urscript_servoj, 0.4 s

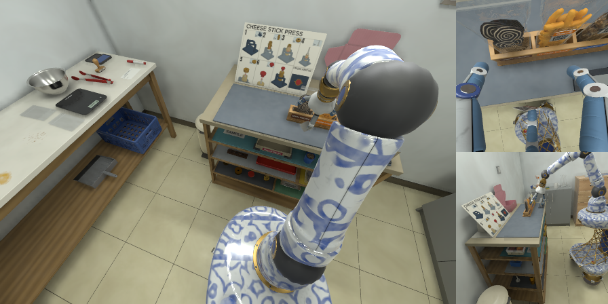R joints 11 19 -8 101 -1 38 128, 566 -180 928, 33 -18 -93, -79 -58 -18, 122, tips 0 -83 146, 61 36 148, -45 26 150. Torso joints 423. Base. Camera 12 154 1437, 58 2 -82, 4 -100 0
servoj([0.1963, 0.3364, -0.1415, 1.7559, -0.0238, 0.6701, 2.2329])
rq_move(36)
set_thumb([0.000, -0.083, 0.146])
set_index([0.061, 0.036, 0.148])
set_middle([-0.045, 0.026, 0.150])
set_torso([0.423])
set_base([0.000, 0.000, 0.0000])

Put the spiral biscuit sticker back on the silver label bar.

rq_move(43)
set_index([0.071, 0.041, 0.146])
set_middle([-0.029, 0.017, 0.148])
set_base([0.000, 0.000, 0.0004])
